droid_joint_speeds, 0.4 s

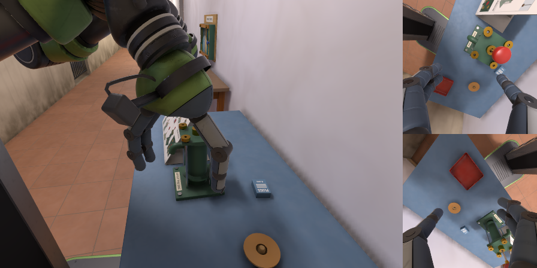R joints -22 -12 127 -30 -88 -135, 409 -158 1077, 0 0 -100, -86 50 0, 100, tips 0 -59 146, 12 58 146, -12 58 146. L joints -22 -11 127 -30 -88 -135, 411 142 1079, 0 1 -100, 87 50 0, 100, tips 0 59 146, 12 -58 147, -12 -58 147. Torso joints 822. Base. Camera 422 -386 1259, 7 87 -49, 100 -7 1

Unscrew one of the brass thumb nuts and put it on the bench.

[0.06, -0.02, 0.01, 0.04, 0.04, -0.04, 0.21, 0.000, 0.000, 0.000, 0.000, 0.000, 0.000, 0.000, 0.000, 0.000, -0.06, 0.02, -0.01, -0.04, -0.04, 0.04, 0.21, 0.000, 0.000, 0.000, 0.000, 0.000, 0.000, 0.000, 0.000, 0.000, 0.000, -0.038, 0.246, 0.213]
